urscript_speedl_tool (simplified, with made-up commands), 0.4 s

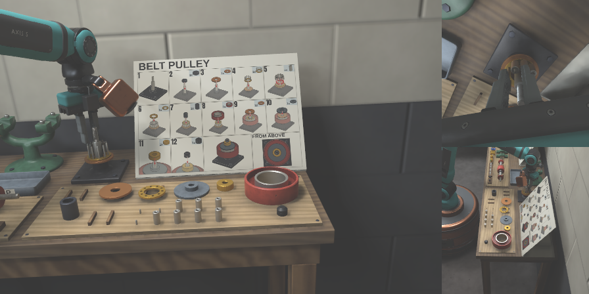R -346 330 966, 0 100 0, 70 0 72, 19. Camera 418, -2 36 93, 100 5 0

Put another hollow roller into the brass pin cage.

speedl(in_tool([-0.002, -0.001, -0.103, 0.00, 0.00, 0.00]), a=5)
rq_move(211)
